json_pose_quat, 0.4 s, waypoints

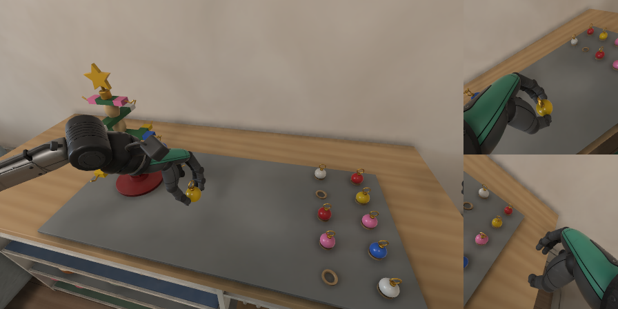R 519 -359 186, 0 1 -100, 100 0 0, 48, tips 15 15 124, 24 78 126, 6 78 125, -10 40 66, -22 39 59. L 436 196 176, -4 -29 -96, -99 17 -1, 27, tips 15 -25 125, 24 -67 125, 7 -67 125, -10 -42 57, -22 -42 51. Base. Head 14 30. Camera 154 23 523, 76 21 -62, 24 -97 -4
{"right": {"position": [0.519, -0.359, 0.186], "rotation": [0.002, -0.708, -0.706, -0.003], "gripper": 0.048, "thumb": [0.015, 0.015, 0.124], "index": [0.024, 0.078, 0.126], "middle": [0.006, 0.078, 0.125], "ring": [-0.010, 0.040, 0.066], "little": [-0.022, 0.039, 0.059]}, "left": {"position": [0.436, 0.196, 0.176], "rotation": [0.110, 0.636, -0.758, 0.097], "gripper": 0.027, "thumb": [0.015, -0.025, 0.125], "index": [0.024, -0.067, 0.125], "middle": [0.007, -0.067, 0.125], "ring": [-0.010, -0.042, 0.057], "little": [-0.022, -0.042, 0.051]}, "base": [0.000, 0.000, 0.000], "head": [0.250, 0.521]}

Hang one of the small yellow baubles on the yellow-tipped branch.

{"right": {"position": [0.519, -0.360, 0.185], "index": [0.024, 0.079, 0.126], "little": [-0.021, 0.039, 0.059]}, "left": {"position": [0.424, 0.298, 0.220], "rotation": [0.085, 0.783, -0.605, 0.116], "gripper": 0.013, "thumb": [0.016, -0.032, 0.123], "index": [0.023, -0.063, 0.125], "middle": [0.006, -0.064, 0.124], "ring": [-0.010, -0.043, 0.057], "little": [-0.021, -0.041, 0.052]}, "head": [0.248, 0.522]}
